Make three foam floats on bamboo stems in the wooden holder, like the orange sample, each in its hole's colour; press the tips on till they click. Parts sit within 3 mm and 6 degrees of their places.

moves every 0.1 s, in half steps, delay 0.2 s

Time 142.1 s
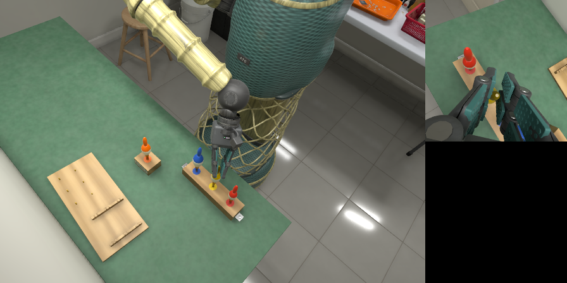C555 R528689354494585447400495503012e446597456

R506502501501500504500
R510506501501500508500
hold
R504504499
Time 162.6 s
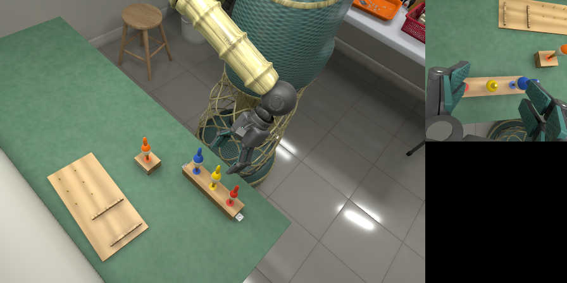C555 R535671358457587477453500588102e476577445

R518488510
R505496503
hold
hold
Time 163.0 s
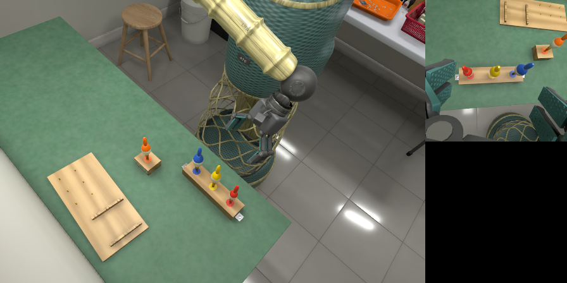C555 R542665362457587477453500588112e478575446

R493502495500492500460
R487506492500482500460
R485506492500474500460e467512511
R487506494500468500460e460516514
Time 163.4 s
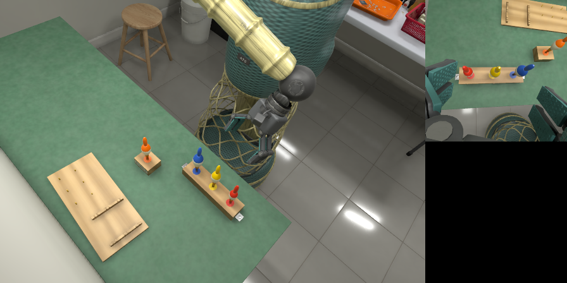C555 R540666361458587474448500585092e476575447

R487506494500464500460e458516518
R489508492498464500472e458516518
R489506492498464500500e458516518
R487506494500464500500e457518521
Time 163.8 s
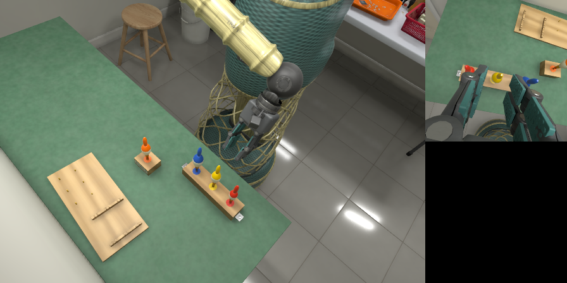C555 R538668360466587464428500569028e468579450

R487508494500464500500e457522521
R487508494500464500500e457524521
R489508494500464500500e456524519
R489508494498464498500e457526521
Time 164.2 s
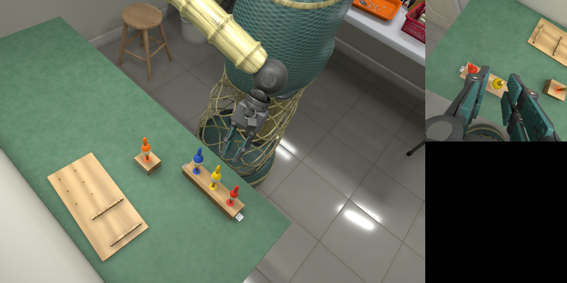C555 R535669358476587457412500547028e459583454

R489508494498464498500e457528521
R489508494500464500500e458530520
R491510493500464500500e460532518
R491510493500464500500e462534518
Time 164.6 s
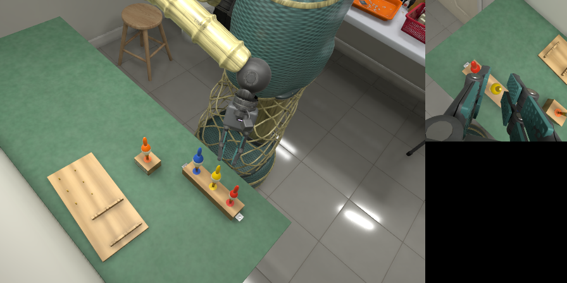C555 R532671357489587452402500522028e450589458

R489510496500466500500e462534518
R491510495500466500500e462536518
R493510495498464498500
R493512495498464498500
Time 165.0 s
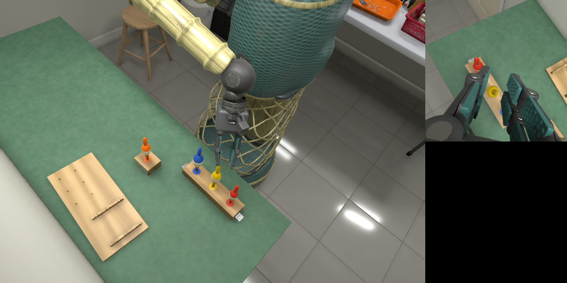C555 R530674355502587451400500496028e442596462

R492514497500464500500
R493516497500466500500
R497522496500474500500e478540503
R500532498500484500500e485536496
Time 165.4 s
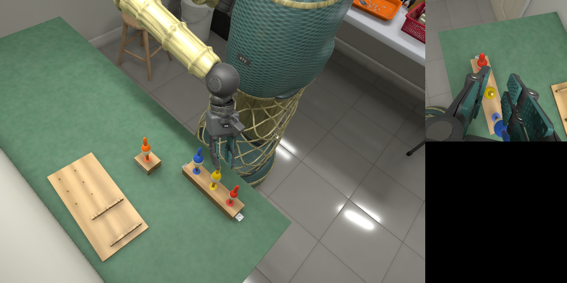C555 R529677355515587452405500470028e436603465

R502540500e493528493
R502544502e497520492
R500538502e497520492
R500528500e497514494
